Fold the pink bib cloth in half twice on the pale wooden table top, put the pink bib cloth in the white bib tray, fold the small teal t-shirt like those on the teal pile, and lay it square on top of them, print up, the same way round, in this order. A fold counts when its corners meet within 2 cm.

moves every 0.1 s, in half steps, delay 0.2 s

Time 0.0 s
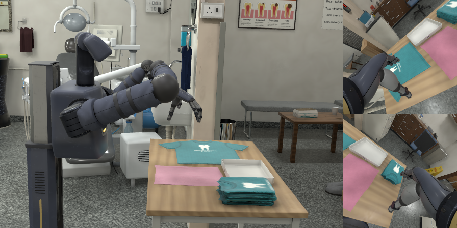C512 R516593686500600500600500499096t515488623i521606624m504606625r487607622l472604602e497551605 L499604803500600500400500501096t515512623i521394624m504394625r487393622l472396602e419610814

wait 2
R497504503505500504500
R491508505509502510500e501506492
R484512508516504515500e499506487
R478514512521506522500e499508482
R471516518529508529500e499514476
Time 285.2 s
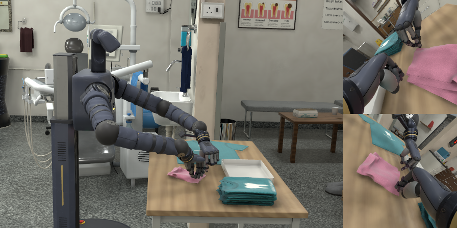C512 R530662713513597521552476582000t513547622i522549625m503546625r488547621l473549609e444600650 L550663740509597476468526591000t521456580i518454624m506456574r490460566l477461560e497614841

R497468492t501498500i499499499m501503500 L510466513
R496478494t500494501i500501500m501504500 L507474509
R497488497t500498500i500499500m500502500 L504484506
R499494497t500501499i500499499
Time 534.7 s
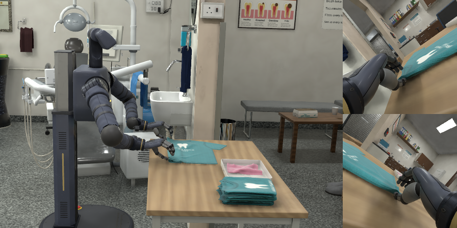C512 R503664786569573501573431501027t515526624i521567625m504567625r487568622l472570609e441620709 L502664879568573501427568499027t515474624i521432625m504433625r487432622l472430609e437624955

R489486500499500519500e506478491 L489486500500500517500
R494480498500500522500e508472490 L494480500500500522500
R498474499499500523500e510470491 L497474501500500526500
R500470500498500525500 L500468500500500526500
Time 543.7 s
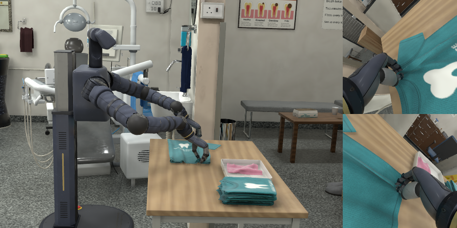C512 R543669787503600500600497502000t516546621i521557625m503553623r487552622l473554610e468610723 L540669878502600500400502499000t514457622i518442625m504444624r487447622l472445609e464612941

Rt504526485l500499500 Lt504472485
R500498500499500502500m501493497r500499500 L500498500t502472485r500501500
R500486500500500506500 L498488499500500504500i494517493
R497476501501500509500i491484493 L497476501501500509500l500501500
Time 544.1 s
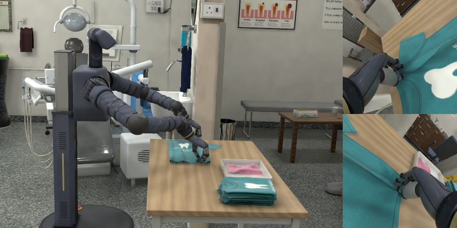C512 R543669787502600500600498502000t517548621i528554625m503553623r487551622l473553610e468610723 L540669879502600500400502498000t518456622i526443625m505445624r487447622l472445609e464612942

R497470501499500508500l500499500 L497470501501500509500e511476500
R498470499499500508500t503524486i493483492 L498470499499500508500t503473485i497520492
R497470501501500509500i499479491 L496472498499500508500
R497476501 L497476501500500506500m500508497
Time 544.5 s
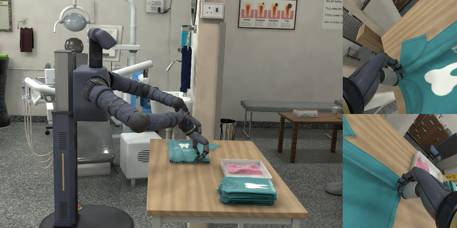C512 R542663787496600500600504502000t516548621i520558626m503554624r487550622l472552610e469607723 L539663879496600500400496498000t516455622i521442626m505445624r487448622l472446609e466608942

R498488499 Li501521491r500501500
R499496497499498502500
R500500500 L500500500t503473485
R500500500500500500500 Lm500508496l501501500
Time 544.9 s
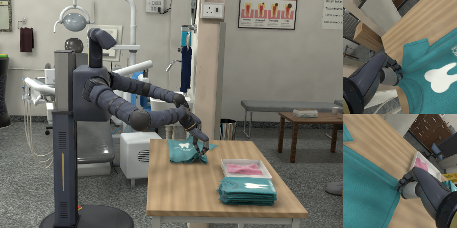C512 R541660787493600500600507502000t515548621i517559626m503553624r487550622l472552610e470605723 L539660879493600499400493498000t516455622i518441626m504445624r487449622l472446609e466606942

R500500500
hold
Li501522490
hold
R498498499 L500498500
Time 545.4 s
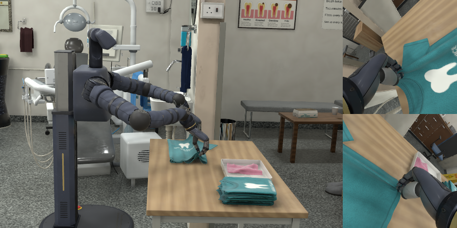C512 R541660787493600500600507502000t516548621i517559626m503553624r487550622l472552610e470605723 L539660879493600499400493498000t516454621i518441626m503446624r487449622l473447609e466606942

R496492500499500502500 L498490499501500503500t501474485i495522491m501507497
R494482500500500504500 L494482500500500504500i494521491
R491472501500500506500 L489474500500500506500r500501500
R487466499499500508500 L487466501501500509500t499473485l500501500
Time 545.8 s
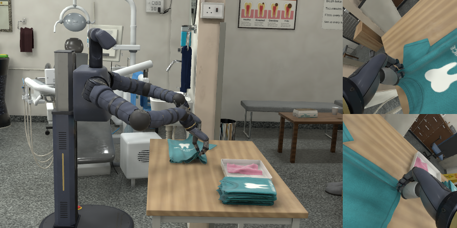C512 R541659787492600500600508502000t516548621i517559626m503553624r487550622l472552610e470604722 L538659879492600500400492498000t521454621i529443626m504448624r487449622l473447609e467605942

R483460500501500509500 L483460500501500509500i497523490
R478458500500500511500 L477458499500500511500
R474460500499500513500e505472498 L474458500499500513500m501507497
R472460499499500513500e503474497 L474460500499500513500
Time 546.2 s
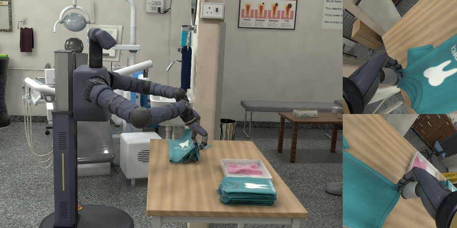C512 R537651787486599500599514502000t516548621i517559626m503553624r487550622l473552610e470601722 L535651879486599500401486498000t517452621i517439626m504448624r487450622l473448609e467601943

R470462499499500513500 L470462499499500513500
R468464500499500513500 L468464500499500513500
R464466498499500513500 L465466501501500513500
R462470498501500513500 L463468500501500513500
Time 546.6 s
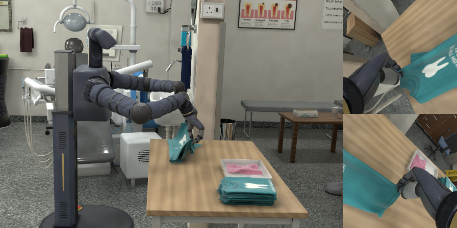C512 R531642787477597499597523502000t516548621i517559626m503553624r487550622l473552610e471596721 L528642878477597499403477498000t518452621i515439626m504449624r487450622l473448609e467597944

R461472499501500513500 L460474499499500513500
R460476499498500514500 L460478499499500513500e498482506
R457478500498500514500 L457478500500500515500
R455480499500500515500 L457480500500500515500
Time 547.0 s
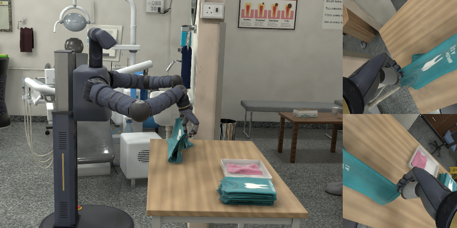C512 R522636787468595500595532502000t516549621i517559626m503553624r487550622l473552610e470594719 L519636878467595499405467498000t519452621i516439626m504449624r487450622l473448609e466594945

R455486499500500515500 L455484499500500515500
R455490499500500515500 L452490500500500515500
R452494500500498515500 L452496500500500515500
R452500500498498514500 L455500499500500515500
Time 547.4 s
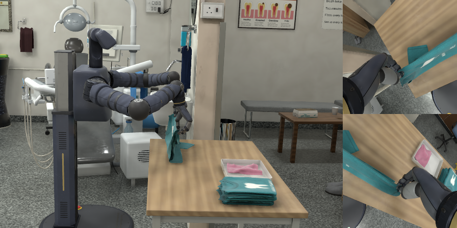C512 R511632786457590500590543501000t516549621i517559626m503553624r487550622l473552610e468593718 L509632878457590499410457498000t519452621i516439626m504449624r487450622l473448609e465592947

R459504500499500513500e495494496 L460502499499500513500
R466502499499500513500 L466502499500500511500
R475502498501500509500 L474502500499500508500
R483502500500500506500 L483502500500500506500
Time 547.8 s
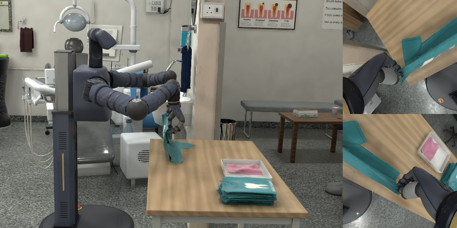C512 R501632786449586499586551502000t516549621i517559626m503553624r487550622l473552610e467592716 L499632878448586499414448498000t519452621i516439626m504449624r487450622l473448609e464593948

hold
L498500499
R500500500
hold
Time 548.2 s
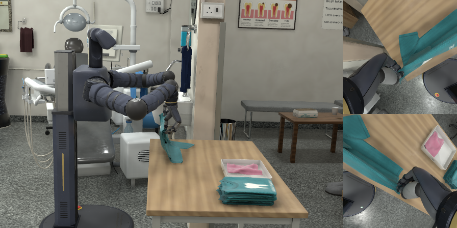C512 R498632786445584499584555502000t516549621i517559626m503553624r487550622l473552610e467592716 L496632878445584499416445498000t519452621i516439626m504449623r487450622l473448609e463593948

hold
hold
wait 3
R506502500 L506502500
R513504499501500503500 L513504501499500502500
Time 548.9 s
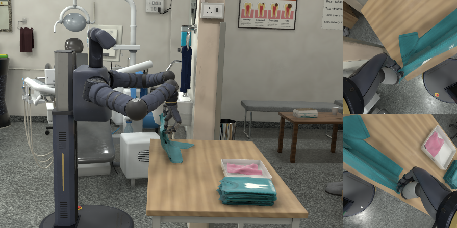C512 R498632786445584499584555502000t516549621i517559626m503553624r487550622l473552610e467592716 L496632878445584499416445498000t519452621i516439626m504449623r487450622l473448609e464593948

R522506500500500504500 L521508502500500504500
R528508501500500506500 L528510501500500506500
R534512501500500506500 L534512501500500506500
R537514500500500504500 L537514500500500506500
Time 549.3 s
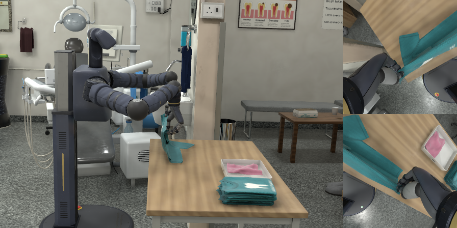C512 R502633786443582499582557502000t516549621i517559626m503553624r487550622l473552610e469593718 L500633878443582499418443498000t519452621i516439626m504449623r487450622l473448609e465594946

R537516500500500504500 L537516500500500504500
R536520502500500504500 L536518502500500504500
R534522501498500504500 L533522503500500504500
R532524500498500504500 L532524500
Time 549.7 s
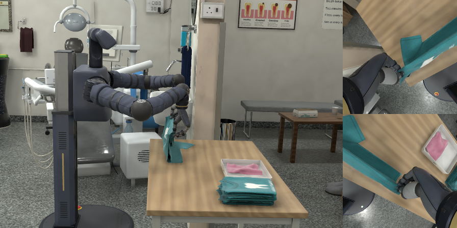C512 R511637787439579499579561502000t516549621i517559626m503553624r487550622l473552610e472595722 L508637878439579499421439498000t519452621i516439626m504449623r487450622l473448609e469595942

R532526500500500504500 L532526500501500503500
R530528499 L530528499500500504500
R530528499499500502500 L530528501e515502480
R530528501498502504500 L530528501499500502500
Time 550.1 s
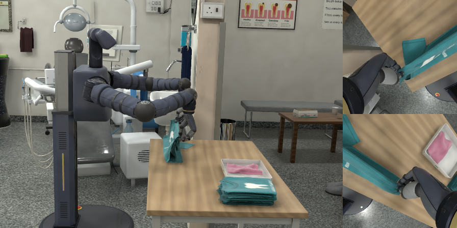C512 R518642787437578499577563502000t516549621i517559626m503553624r487550622l473552610e476597727 L515643878436577499423436498000t519452621i516439626m504449623r487450622l473448609e472597937

R530528501 L532526502499500502500
R530528501501500503500 L530528499501500503500
R530528499 L530528499501500503500
R530526499499500502500 L530528501499500502500
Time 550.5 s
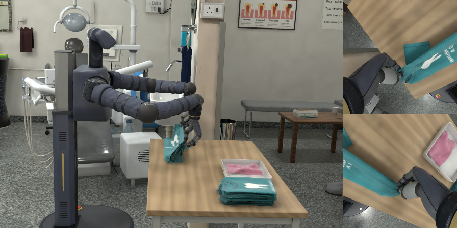C512 R524649787435576499576565501000t516549621i517559626m503553624r487550622l473552610e479599732 L522649878435576499424435499000t519452621i516439626m504449623r487450622l473448609e475599933

R525524502499500502500 L526524500499500502500
R522522500499500502500 L522520500
R518516499 L517516500
R511510500 L513512501500500500500
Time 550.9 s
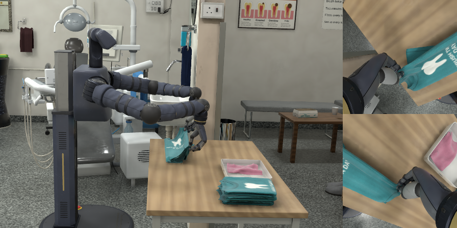C512 R530654787433574499574567501000t516549621i517559626m503553624r487550622l473552610e482601737 L528654878433574499426433499000t519452621i516439626m504449623r487450622l473448609e477601927

R504504502500500500500
hold
R500500500
hold
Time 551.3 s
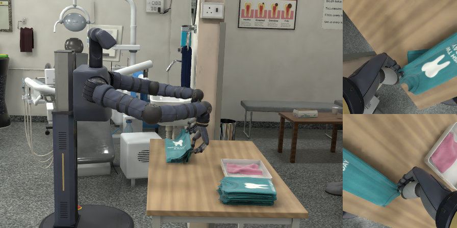C512 R532656787433574499574567501000t516549621i517559626m503553624r487550622l473552610e482602738 L529656878433574499426433499000t519452621i516439626m504449623r487450622l473448609e478601926

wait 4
R503502499 L502502501
R507504499 L506506500
R511508500 L511510500
R514512502 L515512500
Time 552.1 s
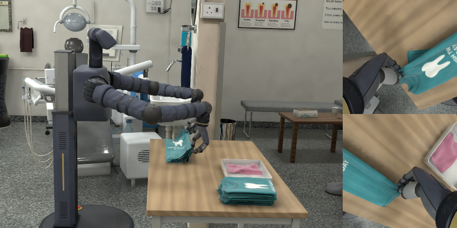C512 R532656787433574499574567501000t516549621i517559626m503553624r487550622l473552610e483602739 L530656879433574499426433499000t519452621i516439626m504449623r487450622l473448609e478601925

R517516500 L517514500
R520516499 L519516501
R520516499 L519516501
R519516501 L520516499
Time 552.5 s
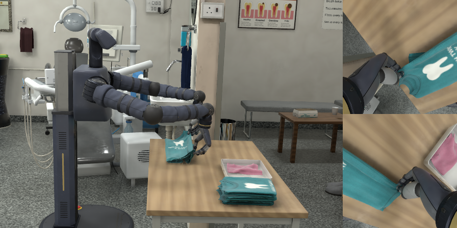C512 R536659787433574499574567501000t516549621i517559626m503553624r487550622l473552610e484603742 L533659879433574499426433499000t519452621i516439626m504449623r487450622l473448609e480602922

R522516500 L522514500
R522514500 L522514500
R519512501 L519514501
R514512502 L515512500
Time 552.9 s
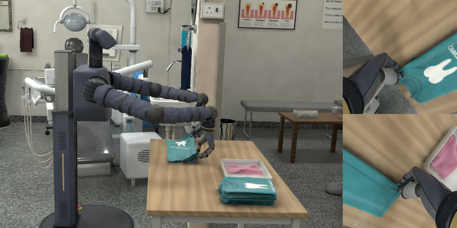C512 R541663787433574499574567501000t516549621i517559626m503553624r487550622l473552610e486604747 L538662879433574499426433499000t519452621i516439626m504449623r487450622l473448609e482603916

R511508500 L513508501
R509506499 L508506501
hold
hold
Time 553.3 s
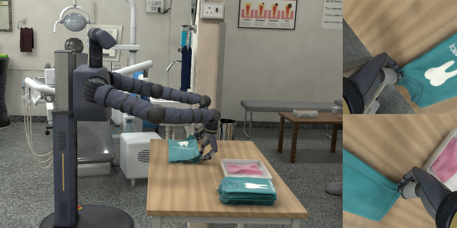C512 R544665787433574499574567501000t516549621i517559626m503553624r487550622l473552610e487604751 L541665879433574499426433499000t519452621i516439626m504449623r487450622l473448609e483603912

L500500500
hold
Lt501476486i504524490
Rt502514493i503484493m501497499r500504500l499504500 L501498498t499485492i504519493m501501499r500496500l499496500
R502496501t500494501i503497498m501506501r500508500l499509500 L503496499t497505500i505504498m500491501r500492500l499489500
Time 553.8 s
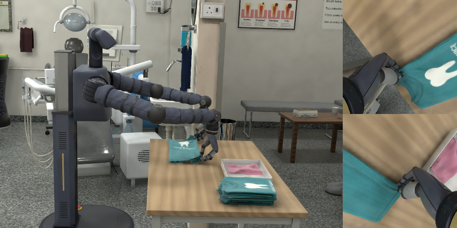C512 R544665787433574499574567501000t516549621i517559626m503553624r487550622l473552610e487604751 L541665879433574499426433499000t519452621i516439626m504449623r487450622l473448609e483603912

R503496499501500498500t499480504i503506499m501513502r500512500l499515500 L502494501501500498500t496520503i503495499m500486501r500482501l500485500
R502496501t498477504i501507499m501513501r500514500l501513500 L502494501t494522504i502494499m500485502r500486500l500491500
R502496501t498480503i501508500m500510501r500509500 L504496502t495521503i501492499m500490501l501492500
R504494502501500498500t499492501i500504500m500503500r500505500l501504500 L503496499t499508501i501496500m500496501
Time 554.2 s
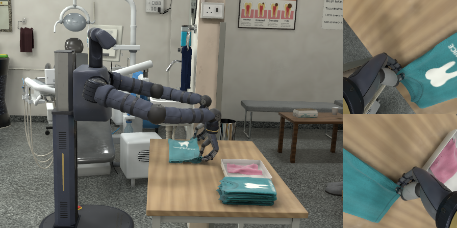C512 R545664787434575499575566501015t516534624i521563625m504564625r487562622l472565610e487604750 L542664879434575499425434499015t516467624i520436625m504436625r487435622l472435609e483603912

Rt500499500 Lt500501500i500499500
Lm500501500
Li500501500
Lt500499500
hold
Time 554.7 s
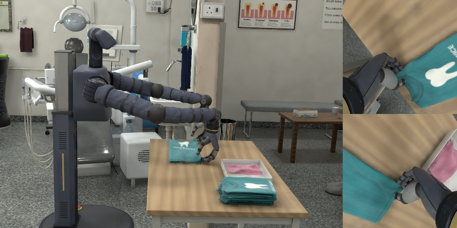C512 R545664787434575499575566502025t515527624i521567625m504567625r487567622l473569610e487604750 L542664879434575499425434499025t515474625i521433625m504433625r487433622l473431609e483603912

hold
R504496500499500497500e503490499 L506496500500500496500
R513492501499500493500 L513492501501500492500
R517486500500500489500 L517486500500500489500
R517480500502500486500 L517482500500500485500
R513476499501500481500 L513476501499500480500
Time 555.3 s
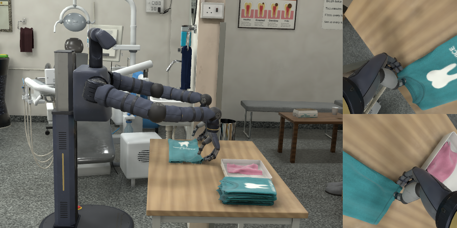C512 R548662787438578499578562501025t515527624i521567625m504567625r487567622l473569610e488602750 L545662879438578499422438499025t515473625i521433625m504433625r487433622l473431609e483602912

R509472499500500478500 L509472499500500478500e488486540
R503470499501500477500 L504470500501500477500e490484541
R500470500501500477500 L501470498501500477500
R498472499501500477500 L498472499500498478500
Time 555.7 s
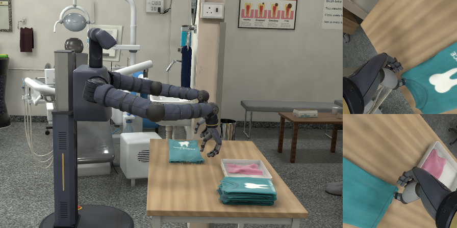C512 R550657787451587499587549502025t515527624i521567625m504567625r487567622l473569610e485600743 L548657879451587500413451499025t515473625i521433625m504433625r487433622l473431609e481599920

R497472501501500477500 L496472500498500478500
R496472500500500478500 L493472501498500478500
R494472500500500478500 L494472500500500478500
R494476500501500481500 L494474500502500479500
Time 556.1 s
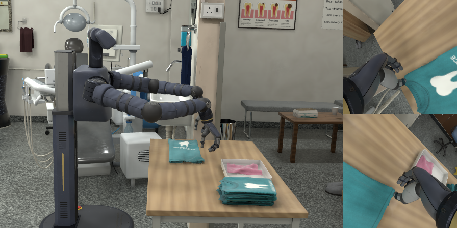C512 R550651787467595499595533502025t515527624i521567625m504567625r487567622l473569610e481598735 L548651879467595499405467498025t515473625i521433625m504433625r487433622l473431609e477598930

R492480499500500483500 L494478500500500483500
R494484500501500487500 L494484500499500487500
R496488500501500492500 L496490500499500491500
R497494501500500496500 L497496501
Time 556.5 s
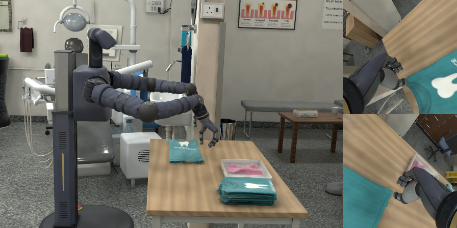C512 R549646787480598500598520502025t515527624i521567625m504567625r487567622l473569610e478598729 L547646879481598500402481498025t515473625i521433625m504433625r487433622l473431609e474597935

hold
R500500500500500500500
R500500500
B501500500
B509500496
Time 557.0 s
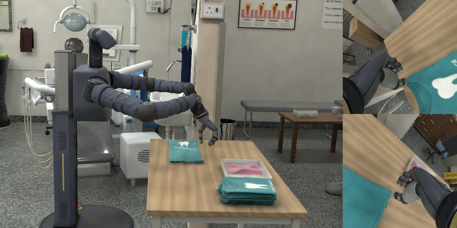C512 R549646787482598500598518502025t515527624i521567625m504567625r487567622l473569610e477597729 L547646879482598499402482498025t515473625i521433625m504433625r487433622l473431609e473597936

B520500491
B525500488
B519500490
hold
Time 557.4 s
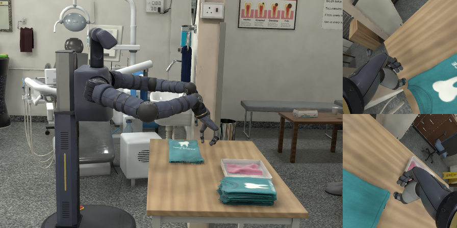C512 R554645785483598500598517500025t515527624i521567625m504567625r487567622l473569610e482597727 L553645877482598500402482500025t515473625i521433625m504433625r487433622l473431609e482597934

hold
hold
hold
hold
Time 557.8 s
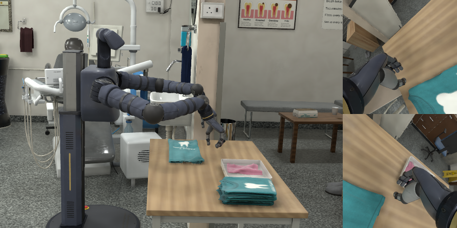C512 R556645783482598500598518499025t515527624i521567625m504567625r487567622l473569610e483597726 L557645874482598500402482501025t515473625i521433625m504433625r487433622l473431609e485597934

hold
hold
hold
hold
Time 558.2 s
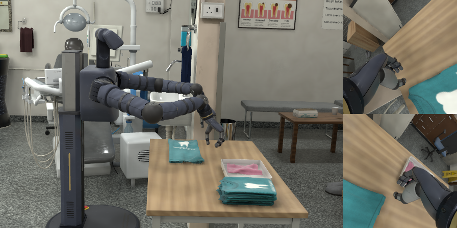C512 R557646783482598500598518499025t515527624i521567625m504567625r487567622l473569610e483598726 L557646875482598500402482501025t515473625i521433625m504433625r487433622l473431609e485597934

hold
R500500504500494500500t500492500i500507500m500507500r500508500l500508500 L494500498500504500500t500507500i500493500m500493500r500492500l500492500
R496496509501488498500t500491500i500509500m500509500r500510500l500510500 L487498495499510497500t500509500i500491500m500491500r500491500l500490500
R496496516502484496500 L481496492499518497500r500492500
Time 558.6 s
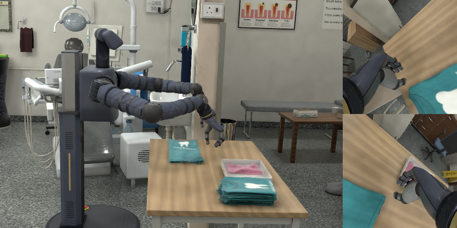C512 R557646783482598500598518500026t515527624i521567625m504567625r487567622l473569610e483598727 L557646875482598500402482502025t515473625i521433625m504433625r487433622l473431609e485597934

R496496520502478496500t500496500 L475496488499524497500m500496500
R495496524502470496500 L470498483499528497500
R493496527502468496500 L465498479497532497500
R492498529502468496500 L463496479498534495500
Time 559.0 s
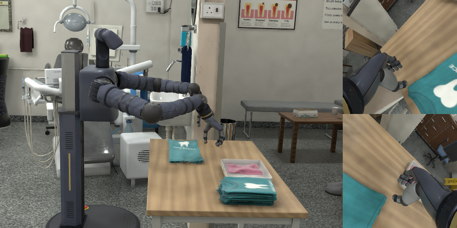C512 R556645787485599498598515515043t515518624i521576625m504576625r487577622l473579610e483598726 L552645872484599502403484516043t515482625i521424625m504424625r487424622l473421609e483598937

R491498533502466496500 L463496479498534495500
R491498533502466496500 L464498477497534497500
R491498533502466494500 L464500477497532497500
R489498532504466495500 L465500475498532495500
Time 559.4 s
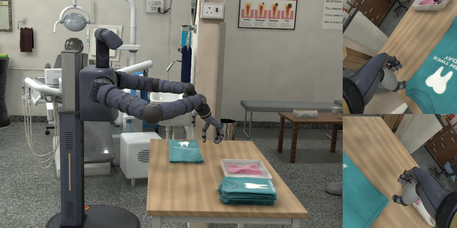C512 R555644793488599496591512539044t515518624i521576625m504576625r487577622l473579610e483599727 L544645868489599504410488541043t515482625i521424625m504424625r487423622l473421609e480599941

R489498532503466497500 L463500474498534495500
R490500535502468496500 L462500472499534497500e495498507
R490500535502468496500 L464500472499532497500e499496502
R490502535503466497500 L465500470497532497500e500498500
